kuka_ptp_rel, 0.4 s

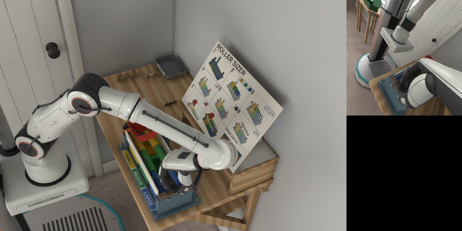R joints 40 36 76 -36 131 151, 454 -305 121, -2 0 -100, -51 86 1, 24, tips 22 44 176, 34 90 178, 8 89 178, -14 57 93, -30 56 84. Torso joints 454. Base. Camera 135 -996 1232, 29 65 -71, 92 -39 2

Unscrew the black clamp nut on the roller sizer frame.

PTP_REL {A1 -9.23, A2 -3.03, A3 4.80, A4 -19.04, A5 -3.48, A6 -30.55}
GRIP(5.6)
SET_thumb({thumb_x 0.6, thumb_y 10.3, thumb_z -3.0})
SET_index({index_x -0.7, index_y -6.1, index_z -1.7})
SET_middle({middle_x 0.0, middle_y -6.1, middle_z -2.5})
SET_ring({ring_x 0.1, ring_y 0.4, ring_z -5.0})
SET_little({little_x 0.4, little_y 1.1, little_z -3.5})
